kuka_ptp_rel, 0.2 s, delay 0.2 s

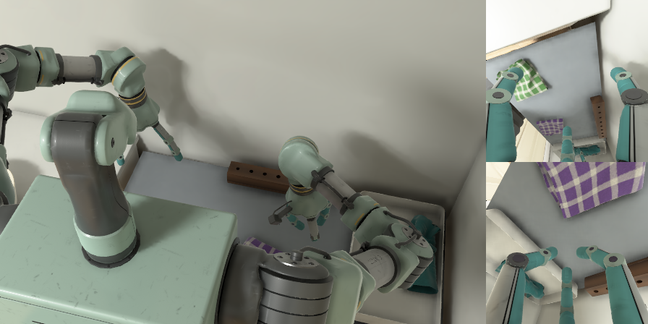R joints 46 31 -63 96 94 -130 79, 471 -219 87, 0 -20 -98, 93 36 -7, 35, tips 0 -26 146, 22 13 146, -22 12 146. L joints 88 33 -113 80 -101 70 38, 562 195 160, 1 -14 -99, 98 21 -2, 142, tips 0 81 147, 70 -40 146, -70 -40 147. Torso joints 511. Camera -302 -239 1205, 63 15 -76, 24 -97 0

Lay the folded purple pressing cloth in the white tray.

R: PTP_REL {A1 -1.68, A2 -1.74, A3 0.26, A4 1.82, A5 -1.34, A6 0.58, A7 2.56}
R: GRIP(35.8)
L: PTP_REL {A1 0.07, A2 0.03, A3 0.00, A4 0.06, A5 0.01, A6 0.06, A7 0.01}
